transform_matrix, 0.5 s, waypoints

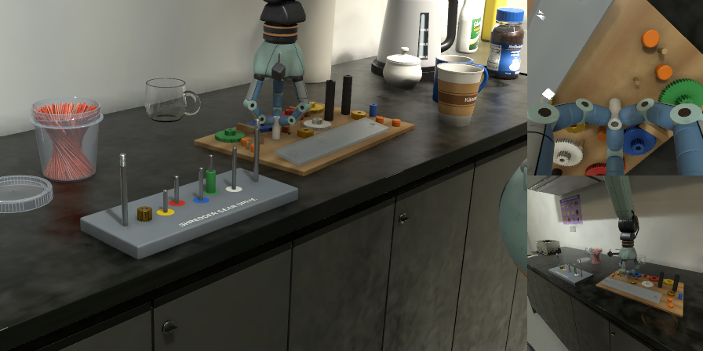R 506 90 38, 1 0 -100, 96 28 1, 10, tips 0 -13 132, 11 6 132, -11 6 132. Base. Camera -505 1048 447, 69 -64 -34, -67 -74 3
matrix: -0.277 0.961 0.007 0.506 0.961 0.277 0.003 0.090 0.001 0.007 -1.000 0.038; gripper: 0.010; thumb: 0.000 -0.013 0.132; index: 0.011 0.006 0.132; middle: -0.011 0.006 0.132
base: 0.000 0.000 0.000

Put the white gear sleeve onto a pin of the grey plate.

matrix: -0.286 0.958 0.007 0.505 0.958 0.286 0.003 0.090 0.001 0.007 -1.000 0.057; gripper: 0.000; thumb: 0.000 -0.009 0.130; index: 0.005 0.003 0.128; middle: -0.004 0.002 0.128
